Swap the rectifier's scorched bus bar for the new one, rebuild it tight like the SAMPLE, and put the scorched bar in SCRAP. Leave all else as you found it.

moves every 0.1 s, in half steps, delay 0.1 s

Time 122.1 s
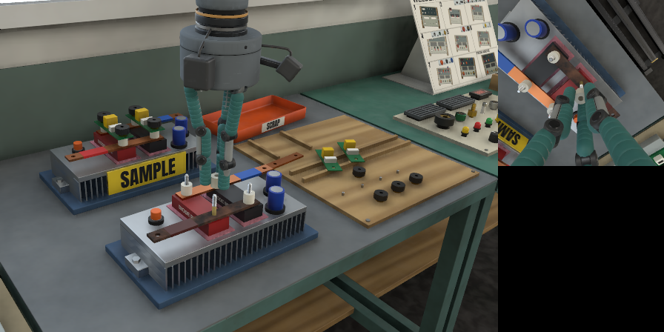C527 R493589413500600500563500422016e541485398

R574484550
R586500559
R591510561
R591518561
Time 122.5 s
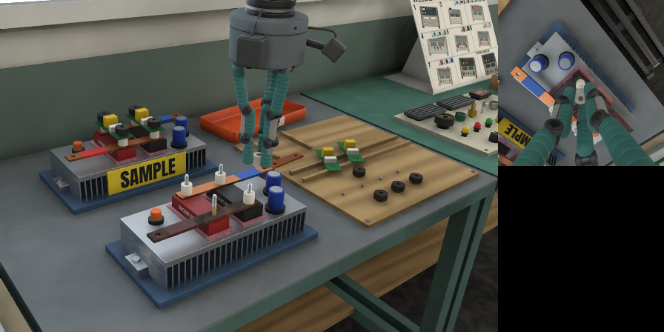C527 R510586424499600500563500422015e551478402

R588524560
R587528558
R586532559
R586536559502500499500
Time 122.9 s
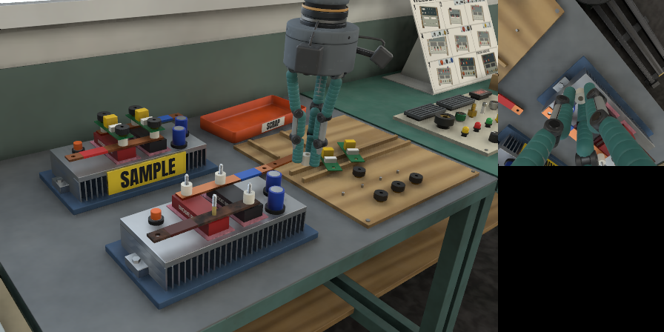C527 R529591436500600499563500422015e559474410

R585540557
R581544554
R579550553
R570560546
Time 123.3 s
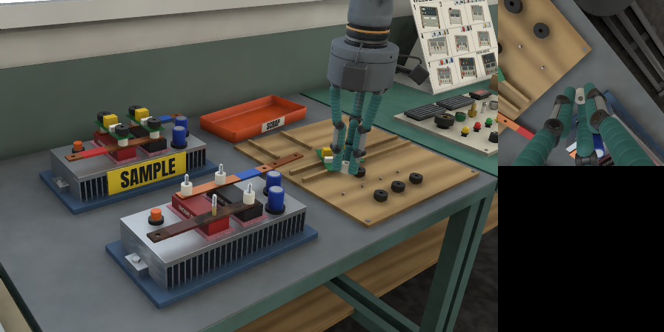C527 R547601448499600500563500422016e564475422

R556572538
R537570524
R517560510
R503544501
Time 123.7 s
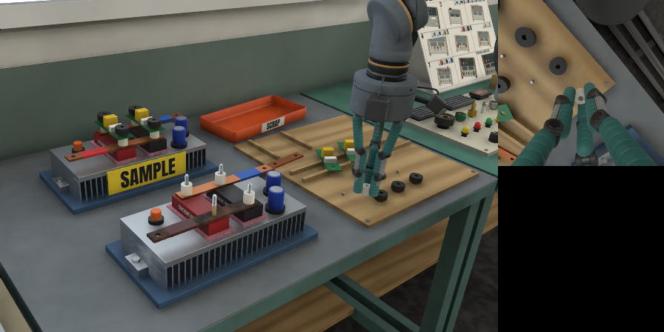C527 R558615455500600499563499422015e565484439

R497528499e490528506
R497514499e497512497
R500506500e499504498
Re500502500
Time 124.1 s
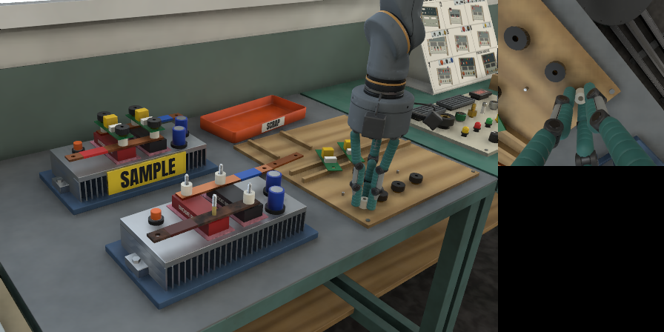C527 R557621455500600500563500422015e563489442

R500500500
hold
R499500498500500500515
R500500500
hold
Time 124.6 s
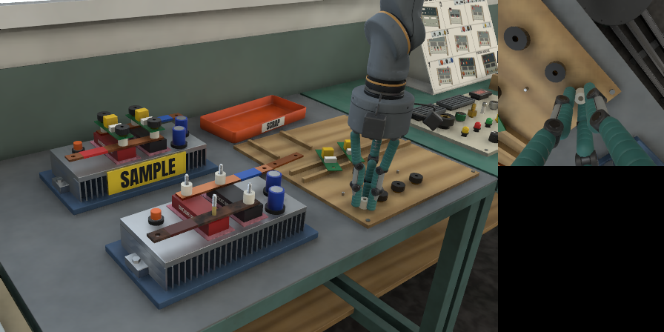C527 R557621455500600500563500422017e563490442

hold
hold
hold
R500486500
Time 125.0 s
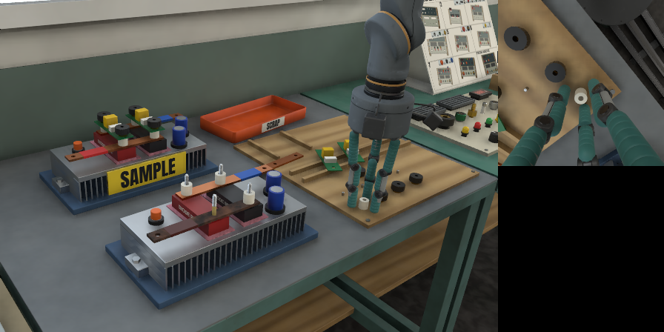C527 R557621455500600500563500422031e563490442

R500464500
R491442493
R474428482
R454426471
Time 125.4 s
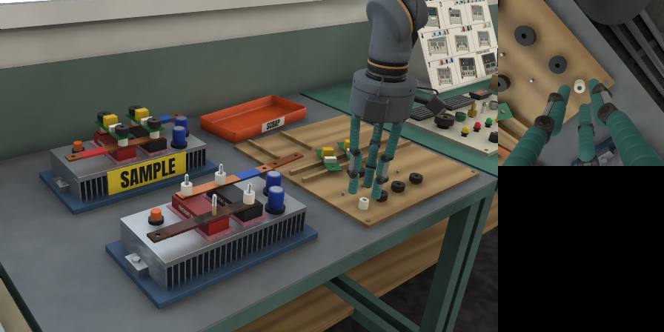C527 R556612454500600500563500422031e565484437

R437434460
R426444454
R423450451
R419454448
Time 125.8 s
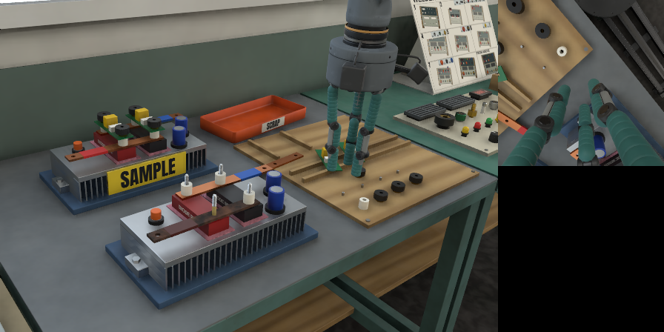C527 R543598446500600501563500422031e564476421

R417458447498500501500
R414464446
R414470446
R413478444
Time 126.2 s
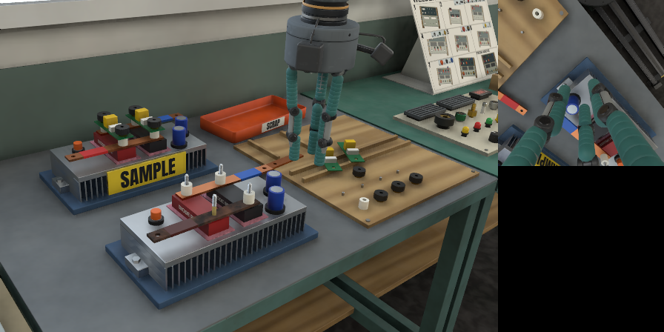C527 R525589435501600500563500422031e560474410

R413488444
R423506451
R443526464
R466544479
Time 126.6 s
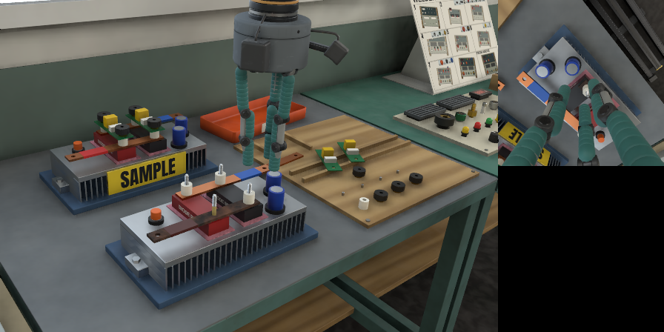C527 R508588424501600500563500422031e551478404

R486558493
R497556499
R501540502
R501522502
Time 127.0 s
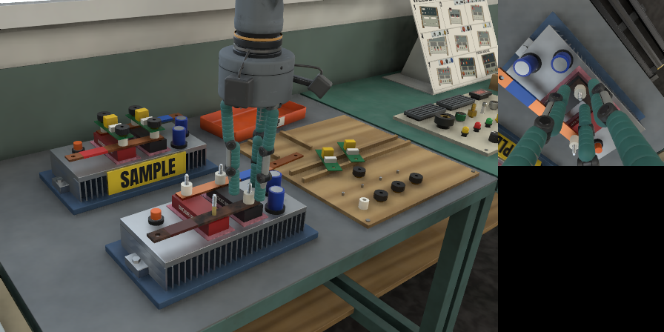C527 R504599422500600500563500422031e544484404

hold
R500502500
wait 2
R500500500500500500483
hold
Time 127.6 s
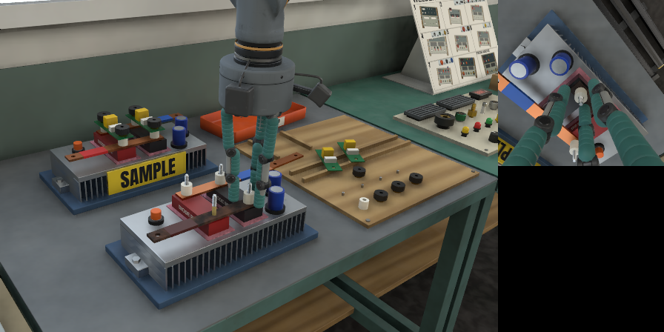C527 R504601422500600500563500422031e543486405

hold
hold
hold
R500500500500500500496
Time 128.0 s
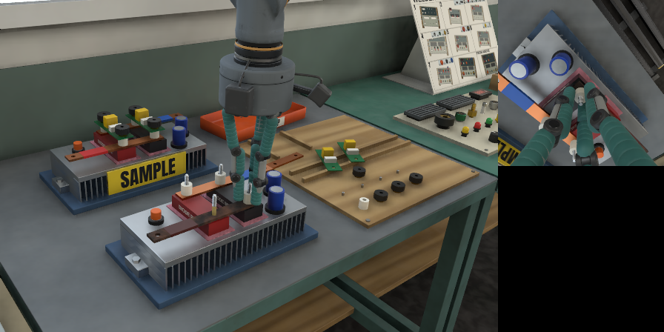C527 R504601422500600500563500422016e543486405

R500494500
R500484500
R500476500
R500474500
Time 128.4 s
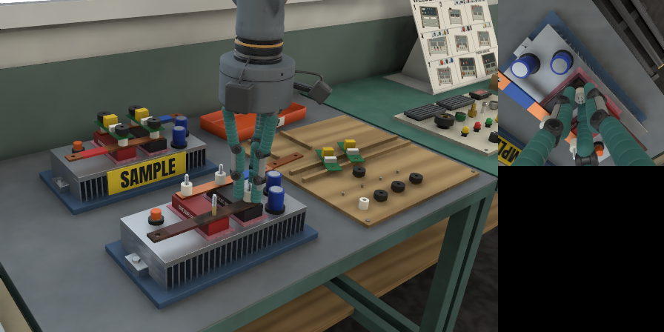C527 R504600422500600500563500422016e543485405

R500470500
R500460500
R508454510
R522454528
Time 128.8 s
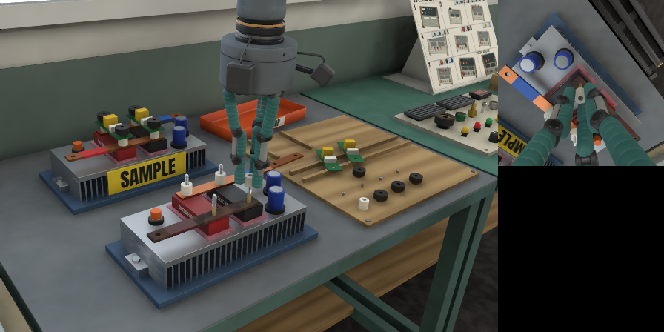C527 R504593422499600500563500422016e547481404

R541468550
R558488572
R567508583
R571520586
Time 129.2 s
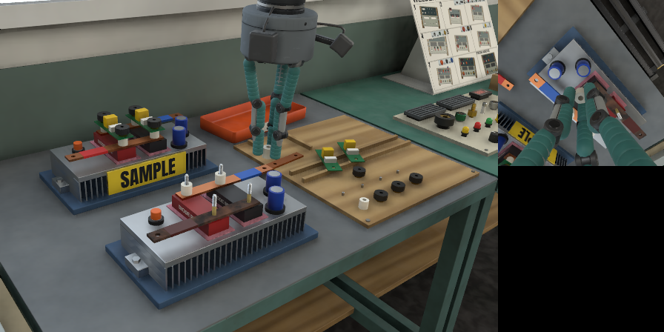C527 R513586432499600500563500422016e554477408

R568528585
R567534583
R566538581
R566542579
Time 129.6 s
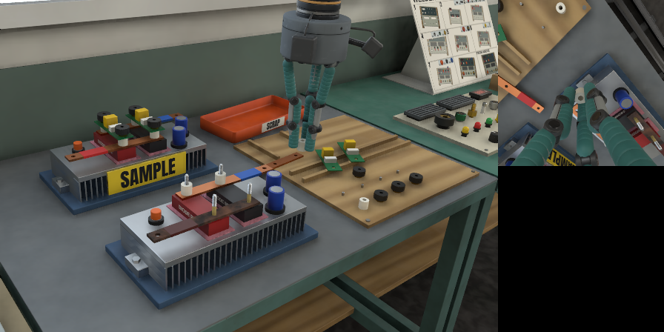C527 R528591450500600499563500422016e559477421

R565548578
R562554576
R555562569
R544572558e505550567
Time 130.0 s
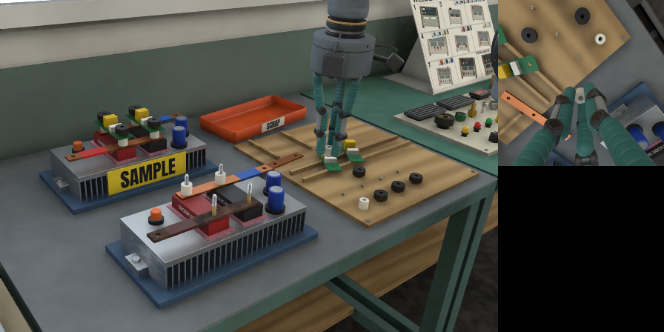C527 R542602467500600499563499422016e562481437

R529572536
R511560513
R501544504
R499528498
